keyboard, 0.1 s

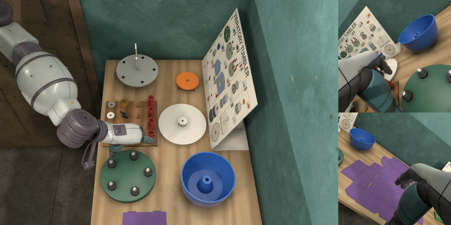R -202 891 94, 0 100 -1, 100 0 8, 119, tips 21 -14 152, 30 130 154, 6 130 154. L -84 1018 537, 10 98 18, -95 15 -28, 82, tips 22 12 152, 22 -127 154, 9 -54 93. Base. Camera 1098, 3 83 55, 100 -3 0

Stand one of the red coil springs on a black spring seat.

L> z3 thumb 0 1 -1
